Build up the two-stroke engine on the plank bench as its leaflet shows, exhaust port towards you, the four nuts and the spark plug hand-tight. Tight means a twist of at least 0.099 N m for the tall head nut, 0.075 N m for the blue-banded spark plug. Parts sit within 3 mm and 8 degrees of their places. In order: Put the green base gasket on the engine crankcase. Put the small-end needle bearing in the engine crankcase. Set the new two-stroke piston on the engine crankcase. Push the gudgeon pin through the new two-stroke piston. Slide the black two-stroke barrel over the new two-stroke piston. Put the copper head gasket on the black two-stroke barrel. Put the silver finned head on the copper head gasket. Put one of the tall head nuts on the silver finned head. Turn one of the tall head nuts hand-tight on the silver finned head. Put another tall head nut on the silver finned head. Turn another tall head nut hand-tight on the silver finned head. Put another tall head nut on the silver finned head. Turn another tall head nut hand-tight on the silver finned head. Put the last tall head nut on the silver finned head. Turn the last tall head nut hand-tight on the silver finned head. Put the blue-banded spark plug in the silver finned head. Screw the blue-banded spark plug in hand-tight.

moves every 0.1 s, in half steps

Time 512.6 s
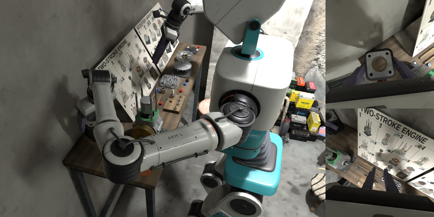C540 R494653513458591497492500600030e581606560 L438670431472592527568499573098e481613341

L540372518502480501500e498444522
L548374518502480501500e500444523
L552378518502480504500e502440527
L558382520502480504500e503440533
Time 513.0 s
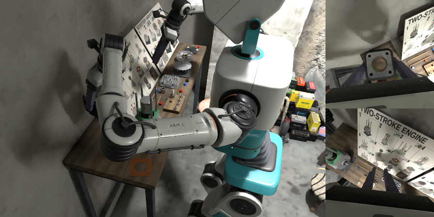C540 R494653513458591497492500600030e581606560 L448645434468592522556499583098e480601347

L570392525502480501500e506438539
L579404528502480501500e510434544
L591426531501480503500e512436548
L600448532501480503500e512444552
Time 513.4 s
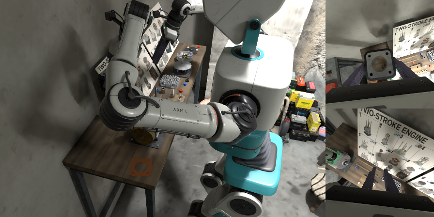C540 R494653513458591497492500600030e581606560 L464627440464592517542499591098e482588357

L599476531501482503500e512454552
L588498529501484503500e512462552
L567514521500488500500e507478542
L544518513500492500500e504490528
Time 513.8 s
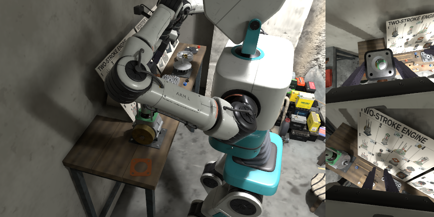C540 R494653513458591497492500600030e581606560 L483627446461591512531500595098e484580368

L522514507e501496513
L508506503e500498504
Le498500499
hold
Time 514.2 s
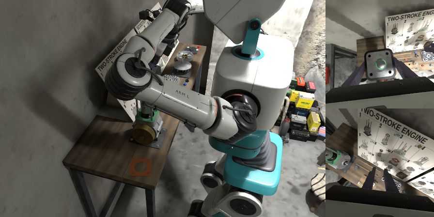C540 R494653513458591497492500600030e581606560 L486631447461592512529500596098e483581370

hold
L503492499
hold
hold
L503492499
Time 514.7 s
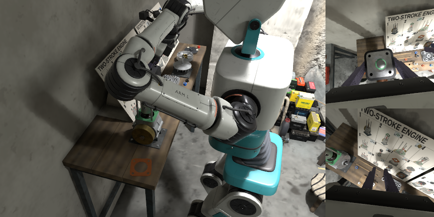C540 R494653513458591497492500600030e581606560 L486631447461592512529500596098e483581370

L503494499
L503498499501500503500
L503502499
L503504499
